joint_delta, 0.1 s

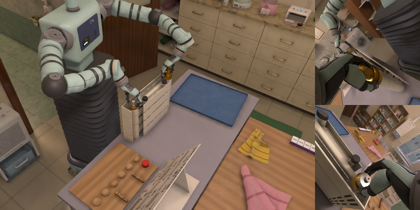R joints 69 71 -78 132 70 -90 117, 415 -207 1099, -1 -1 -100, 100 -9 -1, 43, tips 12 12 105, 20 67 106, 6 67 105. L joints 72 36 -63 66 144 -98 -50, 493 83 1099, 0 0 -100, 48 88 1, 43, tips 13 -12 105, 21 -68 106, 5 -68 105. Torso joints 406. Base. Camera 821 -1034 1968, -23 68 -69, 93 36 4

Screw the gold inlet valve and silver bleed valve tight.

R467570518476468780097505t501497500i500503500m500502500 L483528505549454577547506t500504500i499497500m500498500 B500500500
